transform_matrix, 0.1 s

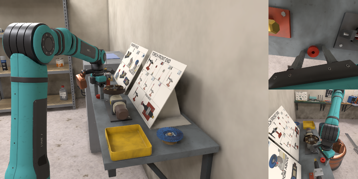R 290 623 17, 0 0 -100, 44 -90 0, 60. Camera 316 -582 445, 14 94 -31, 99 -15 0
matrix: 0.896 0.444 -0.001 0.290 0.444 -0.896 -0.004 0.623 -0.002 0.003 -1.000 0.017; gripper: 0.060

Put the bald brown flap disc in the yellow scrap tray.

matrix: 0.895 0.445 -0.001 0.290 0.445 -0.895 -0.003 0.623 -0.002 0.003 -1.000 0.022
